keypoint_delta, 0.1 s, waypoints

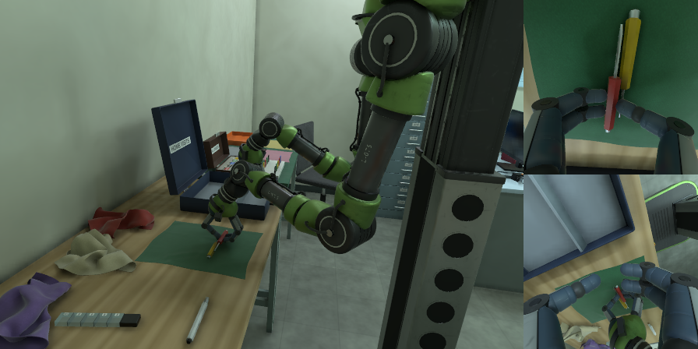R -31 402 1080, -5 99 -9, 87 -1 -50, 24, tips 0 -21 129, 12 20 131, -12 20 131. L -100 522 916, 0 100 0, -99 0 17, 11, tips 0 15 129, 12 -13 130, -12 -13 131. Base. Camera 1356, 1 31 95, 100 -5 0

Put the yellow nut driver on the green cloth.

R500499500t500500500i500500500m500500500 L499501500511499499490499502t500498499i500504498m500502498 B500500500
